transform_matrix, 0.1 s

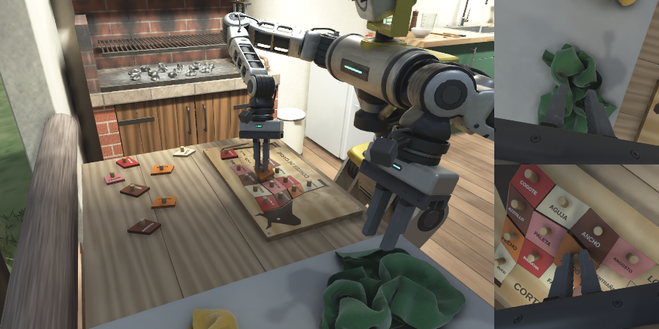R 324 -52 48, 9 31 -95, 83 -55 -10, 10. L 314 420 173, 25 4 -97, 15 -99 0, 25. Base. Camera 613 746 498, -26 -84 -47, -95 30 0
right matrix: 0.556 0.826 0.092 0.324 0.772 -0.554 0.311 -0.052 0.308 -0.102 -0.946 0.048; gripper: 0.010
left matrix: 0.958 0.149 0.246 0.314 0.143 -0.989 0.040 0.420 0.249 -0.003 -0.968 0.173; gripper: 0.025
base: 0.000 0.000 0.000

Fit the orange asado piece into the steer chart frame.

right matrix: 0.557 0.826 0.092 0.325 0.772 -0.555 0.311 -0.052 0.308 -0.102 -0.946 0.046; gripper: 0.008
